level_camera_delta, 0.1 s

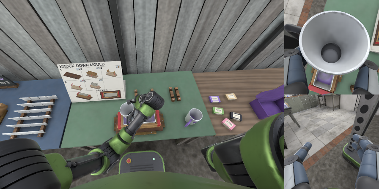R 585 756 -72, -56 34 -75, -80 0 60, 107, tips 0 -63 145, 12 61 147, -12 61 147. L -71 699 284, -49 84 -24, -26 12 96, 75, tips 0 48 145, 12 -45 146, -12 -44 146. Base. Camera 1704, 0 86 51, 100 0 0

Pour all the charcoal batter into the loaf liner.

R500500500500500500501t500499500i500501500m500501500 L431509509501488519485t500478498i500518498m500518498 B500500500
